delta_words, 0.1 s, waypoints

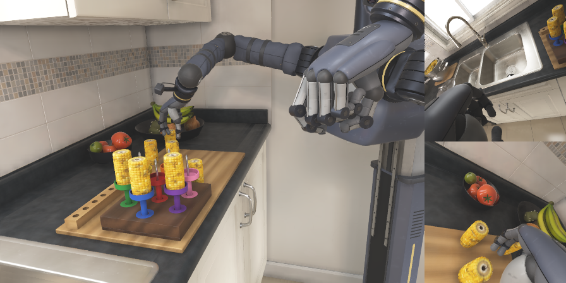R -153 312 1086, 0 100 0, -67 0 74, 53, tips 15 13 124, 23 80 125, 6 81 125, -10 40 66, -21 40 59. L 144 130 401, 0 100 0, 100 0 9, 6, tips 17 -32 106, 18 -63 108, 7 -43 74, -10 -40 66, -22 -39 60. Base. Camera 437, -2 31 95, 100 6 0

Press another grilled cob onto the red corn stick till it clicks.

R left 2 down 15 near 2 tipaway 0 close 1t500500500i500500500m500500500r500501499l500500500 L right 0 tipaway 0 open 1t500500500i500500500m500500500r500500500l500500499 B500500500
